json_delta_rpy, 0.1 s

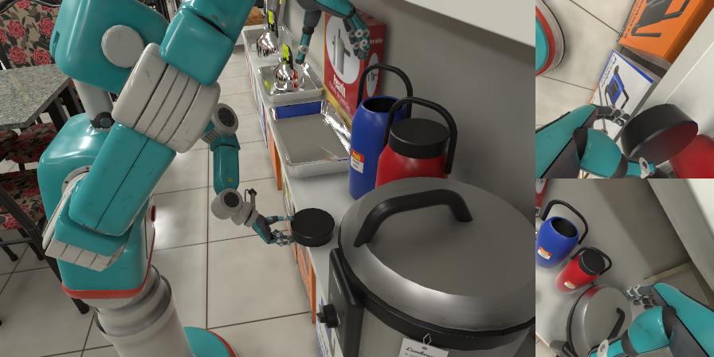R 411 -58 459, 0 0 -100, 100 0 0, 63, tips 10 -8 81, 14 69 82, 3 70 83, -8 70 80, -19 69 68. L 368 94 16, 99 -17 -2, 4 12 99, 49, tips 10 -2 82, 16 -60 83, 4 -61 83, -7 -27 44, -14 -25 39. Camera 283 -505 599, 6 81 -58, 99 -13 -8

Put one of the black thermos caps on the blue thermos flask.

{"right": {"position": {"x": 0.0, "y": -0.3, "z": 0.0}}, "left": {"position": {"x": 1.7, "y": -0.2, "z": -0.6}, "rotation": {"roll": 1.7, "pitch": -0.5, "yaw": -0.9}}}
